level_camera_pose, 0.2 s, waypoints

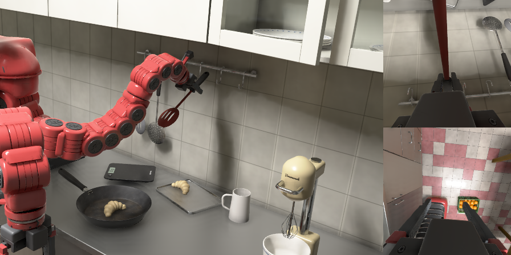R -268 573 703, 0 100 0, -58 0 -81, 80. L 49 398 1643, 44 52 73, -86 -1 52, 20. Camera 862, 2 32 95, 100 -7 0
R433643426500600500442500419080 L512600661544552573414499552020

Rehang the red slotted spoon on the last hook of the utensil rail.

L525600651549553569420497560000
